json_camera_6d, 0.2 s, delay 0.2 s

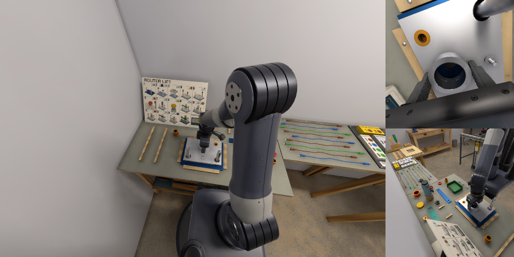R 66 97 749, -1 62 79, -15 78 -61, 72. Base. Head 9 52. Camera 707, 0 -62 -79
{"arm": {"position": [0.066, 0.097, 0.749], "rotation": [0.988, 0.124, -0.089, -0.152, 0.776, -0.612], "gripper": 0.072}, "base": [0.000, 0.000, 0.000], "head": [0.150, 0.907]}

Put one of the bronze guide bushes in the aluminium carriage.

{"arm": {"position": [0.065, 0.098, 0.750], "rotation": [0.988, 0.123, -0.090, -0.152, 0.776, -0.612], "gripper": 0.084}, "base": [0.000, 0.000, 0.000], "head": [0.148, 0.906]}
